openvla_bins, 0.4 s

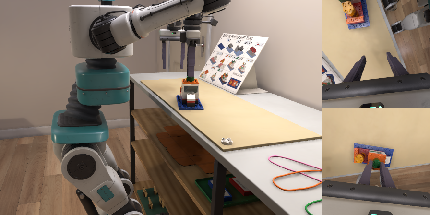R 116 -136 1160, -1 96 29, 1 29 -96, 24. L 56 -194 1371, -1 96 29, -100 -1 -1, 70. Base. Camera 1204, 1 -96 -29

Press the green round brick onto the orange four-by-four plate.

128 126 127 128 128 128 75 128 128 128 128 128 128 139 128 128 128
